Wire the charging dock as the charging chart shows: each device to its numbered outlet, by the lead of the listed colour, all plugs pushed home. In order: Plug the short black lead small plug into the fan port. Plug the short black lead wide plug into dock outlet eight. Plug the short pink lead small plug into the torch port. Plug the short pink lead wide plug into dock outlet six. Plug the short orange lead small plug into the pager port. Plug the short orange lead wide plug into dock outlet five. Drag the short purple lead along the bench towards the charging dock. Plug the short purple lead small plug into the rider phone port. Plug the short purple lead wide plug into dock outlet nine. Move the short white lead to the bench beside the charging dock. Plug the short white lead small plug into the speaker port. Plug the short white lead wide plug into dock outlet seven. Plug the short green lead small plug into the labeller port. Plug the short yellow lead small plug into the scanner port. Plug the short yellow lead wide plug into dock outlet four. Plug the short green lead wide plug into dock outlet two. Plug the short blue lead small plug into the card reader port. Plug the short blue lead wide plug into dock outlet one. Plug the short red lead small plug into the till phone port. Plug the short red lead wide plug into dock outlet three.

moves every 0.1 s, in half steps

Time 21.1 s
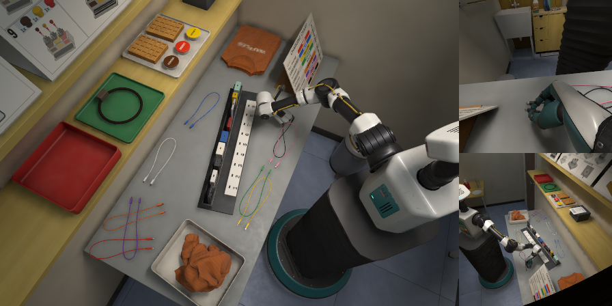C563 R584825477535579550567516427000t515538624i516556625m506545565r490542558l478541553e609741443

R418458511498536534500t501504499r500501501
R420452501497536531500t501505498i500494498
R423448491495538531500t501504499i500496499
R429444483493542525500
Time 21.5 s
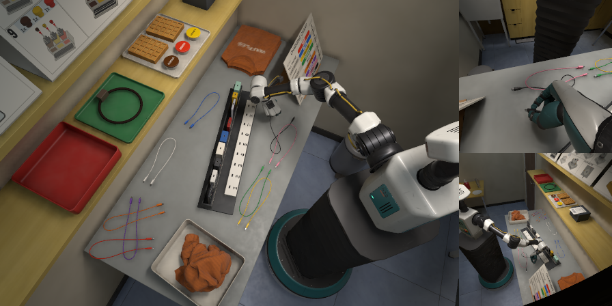C563 R568817477529587540541526413000t516538624i516556625m506545566r490542559l478541554e601732445

R434440470491546520500t501505499i501494498
R446442454488550512500t501506498i501493497m500500499r500500499l501500499
R459442440484552501500t501508498i501492497m500500498r500500498
R471444429479554493500t502509497i502492497l500500498
